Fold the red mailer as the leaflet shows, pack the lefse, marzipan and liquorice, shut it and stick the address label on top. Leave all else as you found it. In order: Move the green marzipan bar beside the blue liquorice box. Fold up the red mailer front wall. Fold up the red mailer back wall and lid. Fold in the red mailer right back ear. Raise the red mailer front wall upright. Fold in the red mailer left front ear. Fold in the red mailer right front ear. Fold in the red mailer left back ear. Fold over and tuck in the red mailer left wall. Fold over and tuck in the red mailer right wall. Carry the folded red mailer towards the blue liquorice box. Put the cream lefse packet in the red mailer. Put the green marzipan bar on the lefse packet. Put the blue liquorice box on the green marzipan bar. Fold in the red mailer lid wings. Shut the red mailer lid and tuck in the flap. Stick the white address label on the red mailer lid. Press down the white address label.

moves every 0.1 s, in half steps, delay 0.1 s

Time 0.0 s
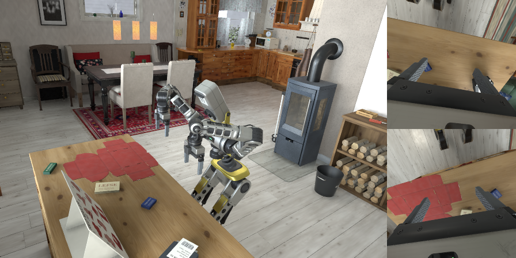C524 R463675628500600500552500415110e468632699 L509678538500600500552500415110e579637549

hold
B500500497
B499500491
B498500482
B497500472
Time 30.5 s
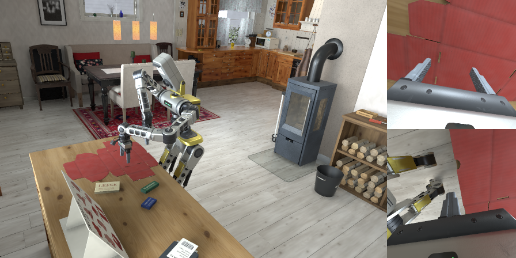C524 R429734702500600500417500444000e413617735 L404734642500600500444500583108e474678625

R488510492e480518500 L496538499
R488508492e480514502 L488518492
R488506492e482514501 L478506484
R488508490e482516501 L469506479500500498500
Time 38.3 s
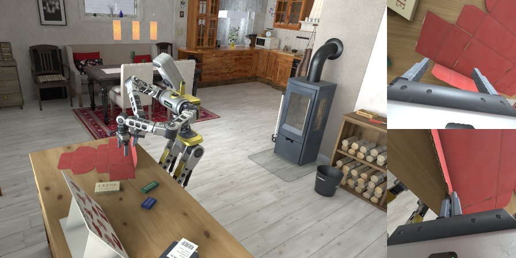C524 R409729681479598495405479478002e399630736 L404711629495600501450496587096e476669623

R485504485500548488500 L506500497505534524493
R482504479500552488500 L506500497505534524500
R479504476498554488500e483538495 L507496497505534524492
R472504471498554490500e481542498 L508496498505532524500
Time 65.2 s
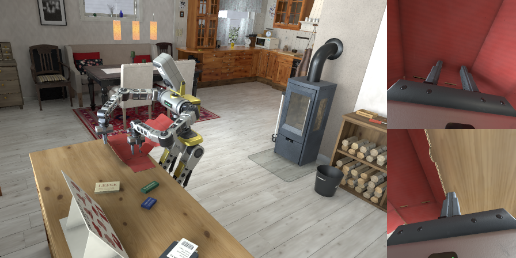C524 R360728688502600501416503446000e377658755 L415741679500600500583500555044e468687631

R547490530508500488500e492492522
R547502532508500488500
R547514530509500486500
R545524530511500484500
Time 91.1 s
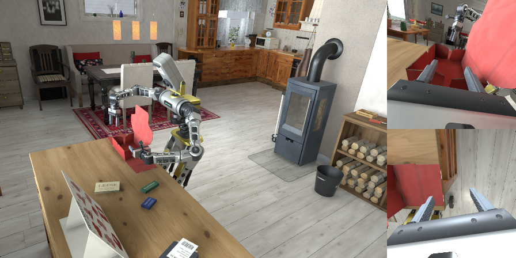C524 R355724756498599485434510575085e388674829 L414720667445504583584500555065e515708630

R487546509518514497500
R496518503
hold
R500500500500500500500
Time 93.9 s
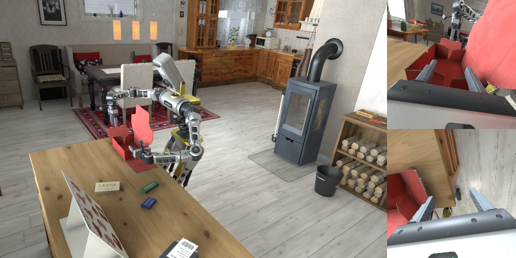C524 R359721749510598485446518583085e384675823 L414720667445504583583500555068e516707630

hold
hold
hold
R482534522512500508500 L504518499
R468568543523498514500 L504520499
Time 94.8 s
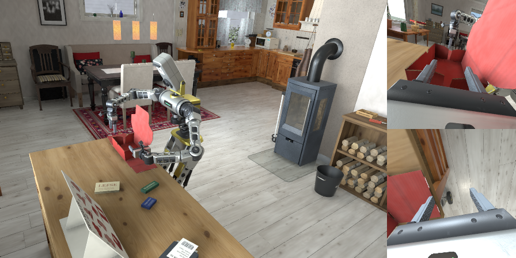C524 R354738757501600499445502583085e384679822 L414720667445504583584501555067e515708630

R504508491
R506502489
R504498489
R504496491
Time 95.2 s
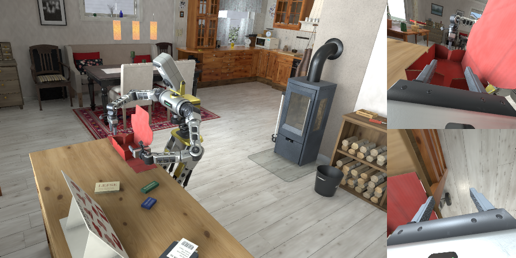C524 R354741756500600500445500584084e384681821 L414720667445504583584501555067e515708630

R504488491
R506478491
R506466489
R508456486498500498500
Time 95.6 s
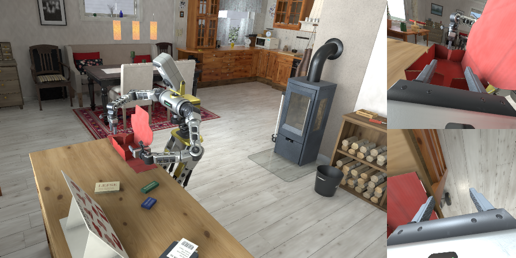C524 R354739755500600501445499584084e383680821 L414720668445504584584501555068e515708630

R511450482491500496500
R514448477486500491500
R519446470479498486500
R522448465477498484500
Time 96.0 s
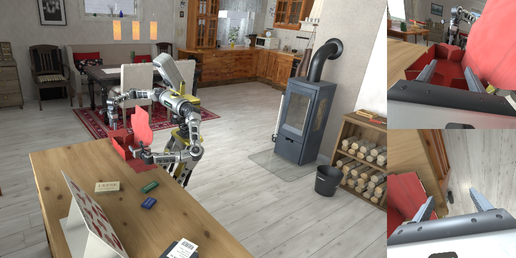C524 R356729753502600496445505584084e383678821 L414720668445504583584501555068e515708630

R517466474484500489500
hold
R501498496498500498500
hold
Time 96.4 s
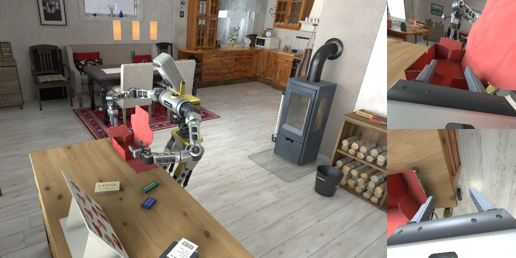C524 R359722748510598484446518582084e383676822 L414720668445504583584501555068e515708630

hold
R517480472488500492500
R534460444478500484500e492494489
R543458430474500481500
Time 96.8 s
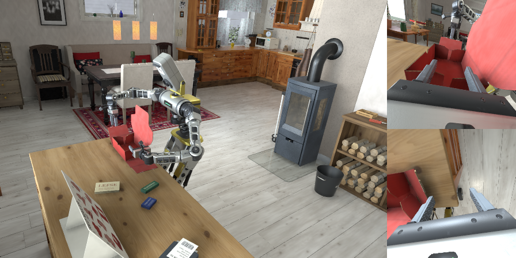C524 R361720746512597481446523581084e383676821 L414720668445504583584501555068e515708630

R547470426472500483500
R547484426472500483500
R547492428474500481500
R545500428474500481500
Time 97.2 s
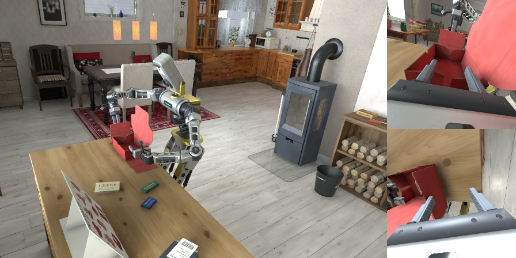C524 R370713731525589462451545574085e381678818 L414720668445504583584501555067e515708630

R545508430472500483500
R544516432472500483500
R542520435474500483500
R537524440479500486500
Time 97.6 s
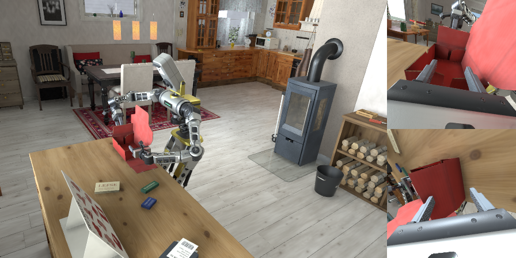C524 R380714716536575445458566562085e381684814 L414720668445504583584501555068e515708630

R532522447486500491500
R523520463503500504500
R512520479521500514500
R506518489525500515500
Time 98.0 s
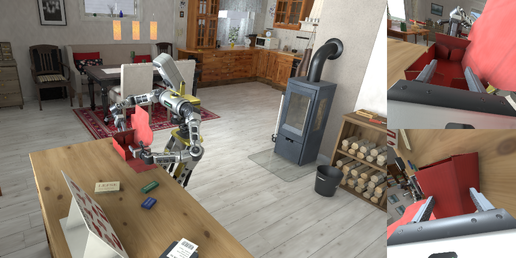C524 R387719705540568439462574556085e381689809 L414720668445504583584501555068e516708630

R503516493521500514500
R501514496519500513500
R500514498519500513495
R500518498523500516500
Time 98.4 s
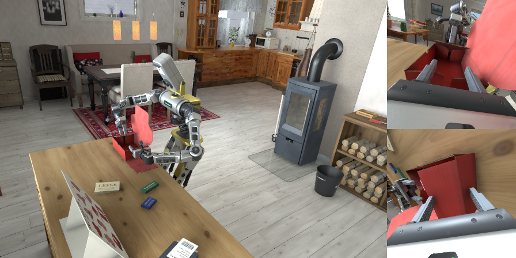C524 R388722704533581450455559567085e378688802 L414720668445504583584501555068e515708630

R502522498530500519493
R500526498532500520500
R500528498532500520491 L504518497497500496493
R496526501533500522500
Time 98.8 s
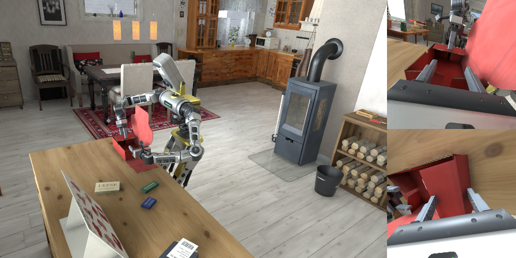C524 R389726704521592468449538577074e375685792 L414720668445504583584501555068e515708630

R496526503533500522490 L504514497500500498492
R495524507532500520500
R495524507532500516490
R494526509527500501488
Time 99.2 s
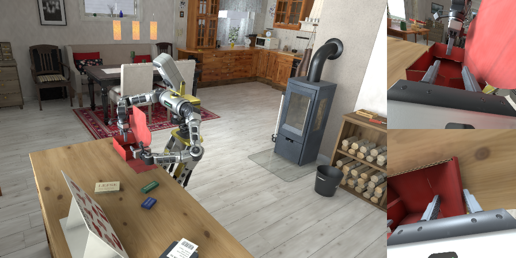C524 R388730704505599491445510583055e374683780 L415721668445504583584500555053e516708630

R494526509521500482488 L500512498
R494524511519500472500
R493518507519500470489
R494508509519500470500
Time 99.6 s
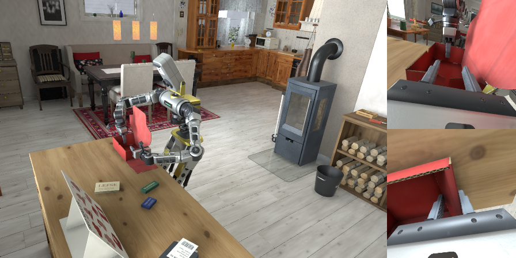C524 R386735707513599509445500583035e374683773 L415721668445504584584499555054e516708630

R494504509519500472490
R491504514515500481490e501494485
R489504516510500490490e498486498
R489504514507502497490
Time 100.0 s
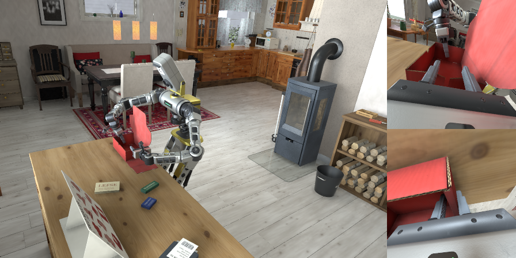C524 R386735708532593520444502583024e375683769 L415721667445504584584500555053e516708630

R490504512506502499490
R492502510504500501490
R493502507502500502491
R495502505502500502492
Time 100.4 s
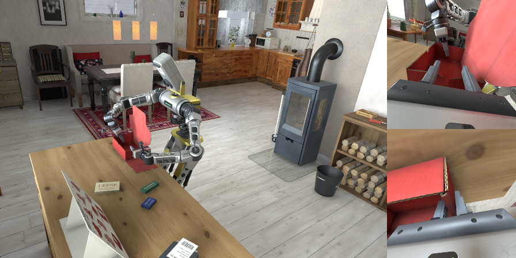C524 R385734709535591521444502583017e375682769 L415721668445504584584500555053e515708630

R497504505504500501492
R496504503504500501493
R498504500502500502495
R498506500500500502497
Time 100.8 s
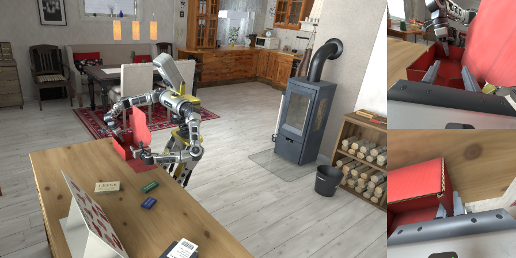C524 R384734710534591522444501583010e375682769 L415721668445504584584500555053e515708630

R500514498
R500524498
R500532498
R500538498
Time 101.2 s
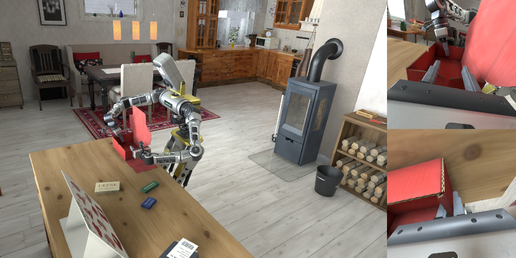C524 R384735710533591523444500583010e375682769 L415721668445504583584500555053e515708631

R502544500500500498508
R504544501
R504536501
R504536501 L502514498498500498500
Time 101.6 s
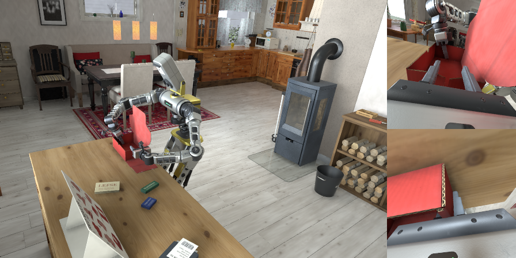C524 R384739709531593521444500583010e375684769 L415721668445504583584500555053e515708631

R507536503
hold
hold
hold
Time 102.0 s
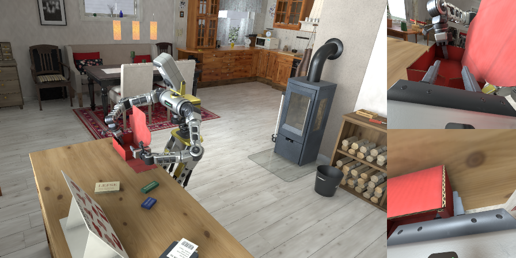C524 R383739709529593520444500583010e375684769 L415721668445504583583501555053e515708631

R507518505506502489510
R507506505506502489504
R507504505
R507506503505500493486
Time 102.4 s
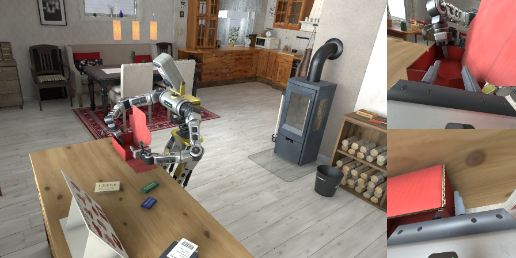C524 R384739709531593521445500583014e375684769 L415721668445504583583500555053e516708630

hold
L502510498
L502500498
L505486493498500498503
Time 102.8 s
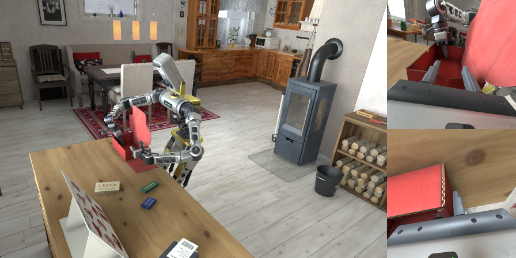C524 R384739709531592522445499583009e375684769 L415721668445505583583500555053e516708630

L518470466493500495500
L534464434488500492504
L548484411486498489500
L554504402484494483504
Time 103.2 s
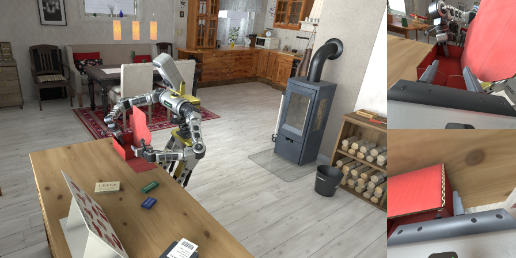C524 R384739709532592522445499583009e375684769 L420715658445513583583500555060e520702627

L550514413484480469500
L541514429485466456503
L534512446488458449500
L528510454488454447503
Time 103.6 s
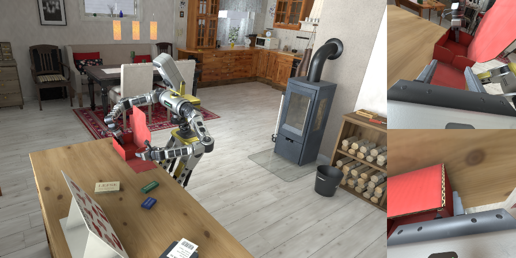C524 R384739709532592522445499583009e375684769 L430717641438537569570486570067e531688624

L526508458488454449500
L527508460490454449504
L525508460492454449500
L524508459492454449503
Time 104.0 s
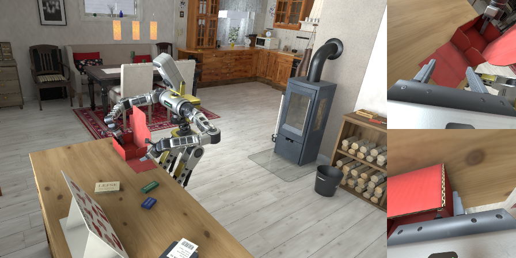C524 R384739709532592522445499583009e375684769 L436719632438566543534473590074e539673624

L526510458490454447500
L526510458490454447503
L524510459490452449500
L524510457490452449504
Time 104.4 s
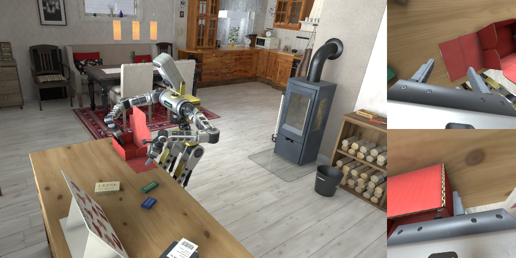C524 R384739709532592522445499583009e375684769 L442721623458589519491475596080e538672623

L526510458490454447500
L525518460490456449500
L520548468490464459500
L516570477492474469500
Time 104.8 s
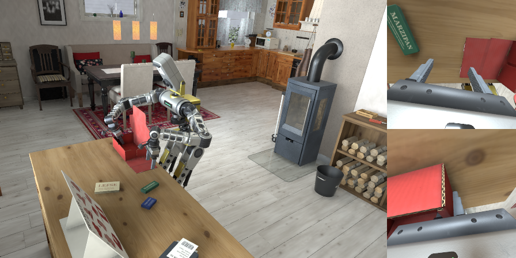C524 R384739709532592522445499583009e375684769 L447724614490599503453492588084e526678619

L510554488497486482500
hold
hold
L500500500500500500500
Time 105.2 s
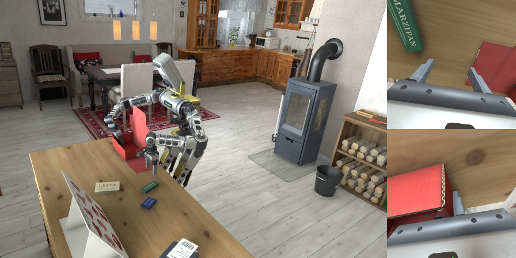C524 R384739709532592522445499583009e375683769 L449733612500600500445500584084e520683619

L500506500
L500528500
L500550500
L498546502
